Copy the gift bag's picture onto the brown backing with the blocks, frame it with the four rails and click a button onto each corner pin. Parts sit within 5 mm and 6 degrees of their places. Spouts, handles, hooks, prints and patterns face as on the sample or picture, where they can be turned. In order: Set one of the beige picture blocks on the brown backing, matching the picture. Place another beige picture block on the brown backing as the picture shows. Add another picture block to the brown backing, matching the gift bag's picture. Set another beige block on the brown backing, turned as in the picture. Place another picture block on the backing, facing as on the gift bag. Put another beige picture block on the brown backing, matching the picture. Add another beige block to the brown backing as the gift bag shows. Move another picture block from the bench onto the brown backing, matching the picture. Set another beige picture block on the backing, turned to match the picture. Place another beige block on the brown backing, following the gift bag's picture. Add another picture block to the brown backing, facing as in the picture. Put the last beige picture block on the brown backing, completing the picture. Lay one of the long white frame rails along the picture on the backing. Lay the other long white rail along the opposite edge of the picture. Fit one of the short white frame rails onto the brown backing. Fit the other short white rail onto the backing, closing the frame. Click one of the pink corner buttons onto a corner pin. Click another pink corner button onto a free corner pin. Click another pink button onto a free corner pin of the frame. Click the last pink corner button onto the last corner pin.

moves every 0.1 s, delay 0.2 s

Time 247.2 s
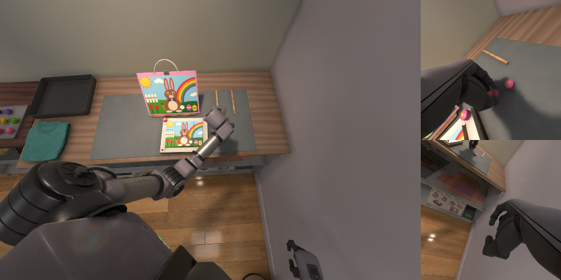C569 R581683201500600501515499599013t516527609i523566609m505544574r489540566l473538559e554605105 L515694357500600500478500403016t515470624i522440626m505439625r489460561l473462556e465647265 E541569

L464482480500487500500r500499497l500499498
L452490473500483500500
L449493471500481500500r500499498l500499498
L447495470500480501500
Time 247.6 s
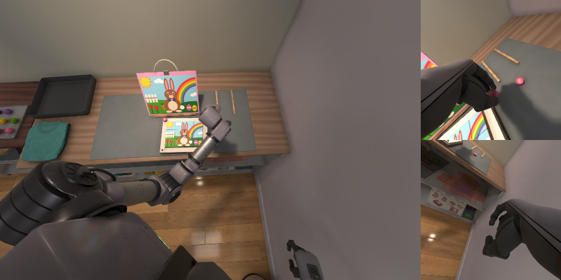C569 R581683201500600500515500599013t516527609i523566609m505544574r489540566l473538559e554605105 L505683351501600500490500400016t515470624i522440626m505439625r488459558l473462553e462649259 E541569

L447496470499480501500r500499499l500499498
L445497470499479501500
L446498471500480500500
L446500470500480500500
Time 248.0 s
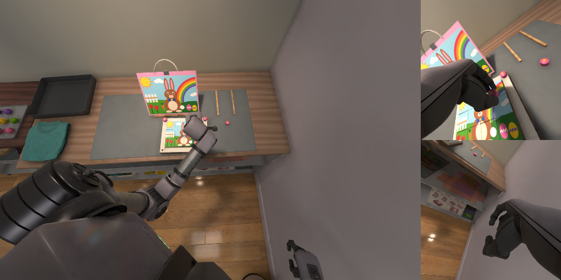C569 R581683201500600500515500599013t516527609i523566609m505544574r489540566l473538559e554605105 L483681338501600500518500402016t515470624i522440626m505439625r488458556l472460551e450652246 E541569

L446503469499480501500
L447506470499480501500
L448509471500480501500
L450511472500481501500
